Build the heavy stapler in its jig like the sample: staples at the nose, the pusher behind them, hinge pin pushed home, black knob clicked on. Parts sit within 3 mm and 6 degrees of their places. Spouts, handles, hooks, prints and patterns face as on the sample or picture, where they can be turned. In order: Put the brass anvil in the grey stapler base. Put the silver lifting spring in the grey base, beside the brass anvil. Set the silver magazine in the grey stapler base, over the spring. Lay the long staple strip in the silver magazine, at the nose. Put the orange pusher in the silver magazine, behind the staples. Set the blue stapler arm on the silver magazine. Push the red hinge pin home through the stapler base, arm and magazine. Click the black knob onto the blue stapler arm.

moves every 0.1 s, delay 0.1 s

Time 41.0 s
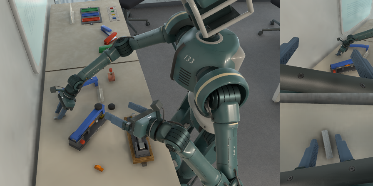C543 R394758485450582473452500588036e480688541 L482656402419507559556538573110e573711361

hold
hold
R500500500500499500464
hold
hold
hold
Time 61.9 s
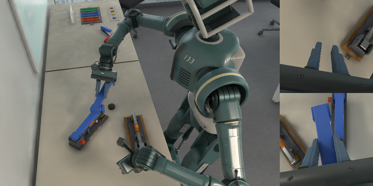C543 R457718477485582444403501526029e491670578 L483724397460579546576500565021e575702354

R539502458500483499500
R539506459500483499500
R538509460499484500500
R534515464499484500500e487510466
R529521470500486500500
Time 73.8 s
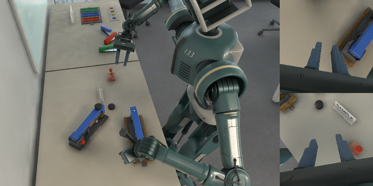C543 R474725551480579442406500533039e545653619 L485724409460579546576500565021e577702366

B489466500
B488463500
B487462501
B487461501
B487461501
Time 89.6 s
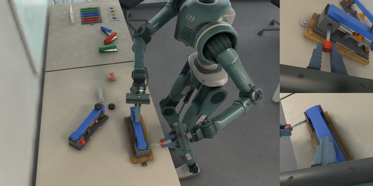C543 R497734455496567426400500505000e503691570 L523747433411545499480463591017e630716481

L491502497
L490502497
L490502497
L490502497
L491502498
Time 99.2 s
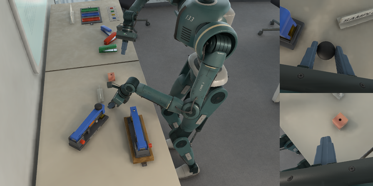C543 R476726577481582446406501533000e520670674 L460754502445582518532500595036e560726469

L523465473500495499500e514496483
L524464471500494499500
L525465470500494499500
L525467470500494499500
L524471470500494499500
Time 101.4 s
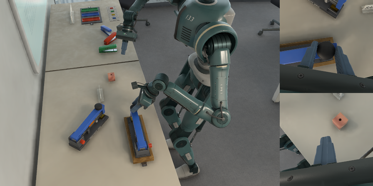C543 R476726577481582446406501533000e520669674 L491729473444582509515499599036e586718449

L500503500
L500505500
L499506500
L500506500
L500506500
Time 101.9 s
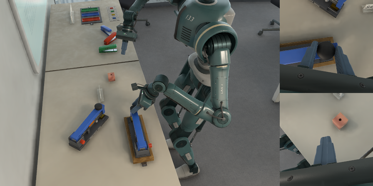C543 R476726577481582446406501533000e520669674 L491731473444582510515498599036e587719449

L500506500
L500506500
L500507500
L500500500500500500500
hold
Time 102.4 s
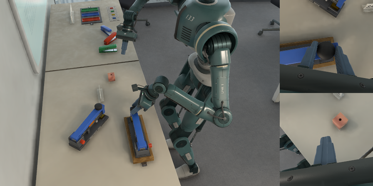C543 R476726578481582445406500533000e520669674 L491732473443582509515499599036e588719450

hold
hold
hold
hold
L500505500
L500510500
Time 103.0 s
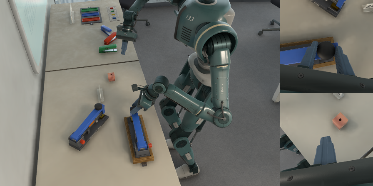C543 R476726577481582446406501533000e520669674 L491732473443582510515499599036e588719450

L500514500
L500518499501500498500
L501521499
L501523499
hold
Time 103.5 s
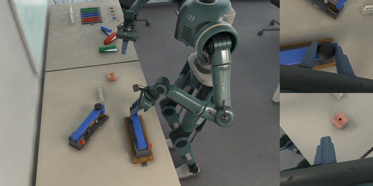C543 R476726578481582445406500533000e520669674 L490732473440579510515499599036e590719450

hold
L501516499
L501510499
L500503499
L500498499
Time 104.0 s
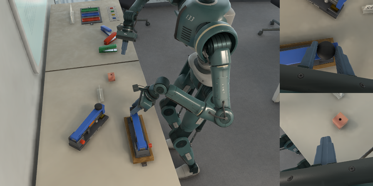C543 R476726578481582445406501533000e520670674 L490732473441580510515499599036e590719450

L500497499
L500497500
hold
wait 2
L501500500
L501501500499500500516
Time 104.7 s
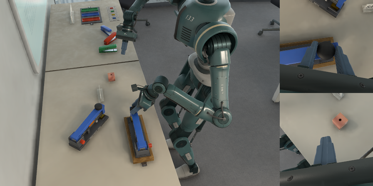C543 R476726577481582446406501533000e520669674 L490732473444582510515498599036e588719449

hold
hold
hold
L500499500
L500490500
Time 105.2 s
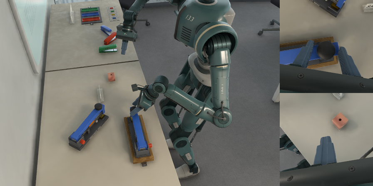C543 R476726577481582446406501533000e520669674 L491732473444582510515499599052e588719449

L503480499
L513473497
L524471495e509492492
L531473494
L531477494
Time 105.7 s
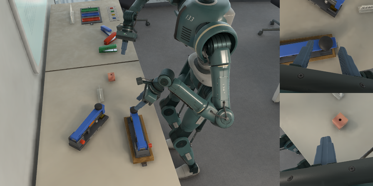C543 R476726577481582446406501533000e520669674 L497720471443582510515499599052e588716446

L525483495
L514491497
hold
hold
L500500500
hold
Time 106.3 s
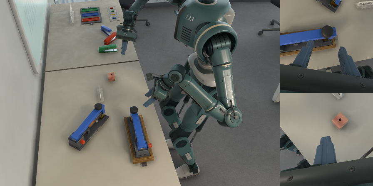C543 R476726577481582446406501533000e520669674 L506714470443582510515499599052e595713444

R500500500500500500540
R500500500500500500540
R500500500500500500540
R500500500500500500540
R500500500500500500532
hold
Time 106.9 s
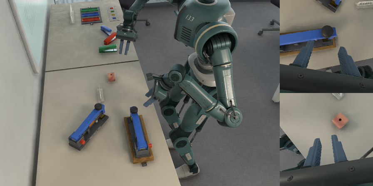C543 R476726577481582446406501533027e520669674 L506714470443582510515499599052e595713444

hold
hold
hold
hold
hold
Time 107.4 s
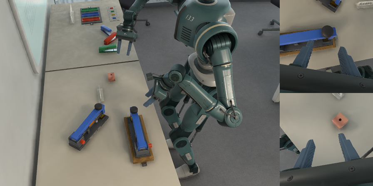C543 R476726577481582446406501533050e520669674 L506714470443582510515499599052e595713444

hold
hold
hold
hold
hold
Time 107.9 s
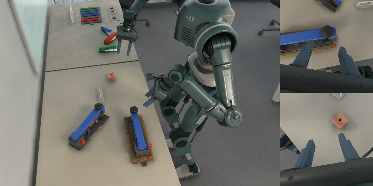C543 R476726577481582446406501533050e520669674 L506714470443582510515499599052e595713444

done
